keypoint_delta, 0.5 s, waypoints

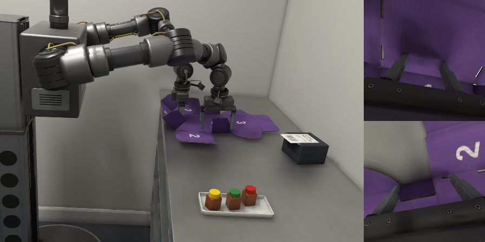R 196 506 1350, 8 100 6, -99 8 -7, 106. L 53 528 1473, 6 100 0, 7 0 -100, 70. Base. Camera 543, 4 35 94, 99 -11 0

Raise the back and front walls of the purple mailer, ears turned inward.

R474464499494502499503500500 L500517501501500496500500505 B500500500
